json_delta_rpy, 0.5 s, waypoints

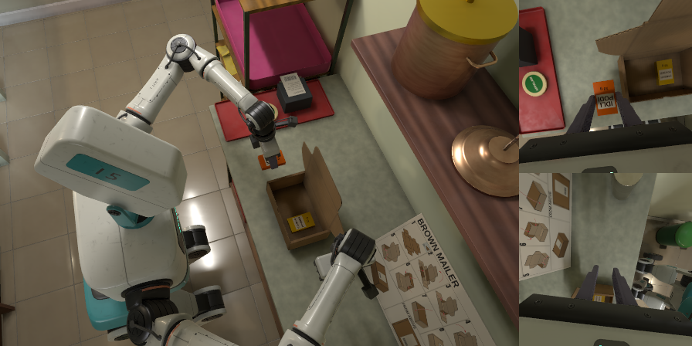R 498 -248 196, 0 0 -100, -100 0 0, 34. L 469 170 121, 17 1 -99, 1 -100 0, 49. Base. Camera 229 -395 1215, 15 43 -89, 96 -29 2

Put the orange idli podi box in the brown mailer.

{"right": {"position": {"x": 0.1, "y": 0.0, "z": 0.2}, "rotation": {"roll": 0.1, "pitch": 0.0, "yaw": 0.0}}, "left": {"position": {"x": 32.4, "y": -115.3, "z": -4.6}, "rotation": {"roll": -0.4, "pitch": -0.2, "yaw": -0.2}, "grip": 0.36}}
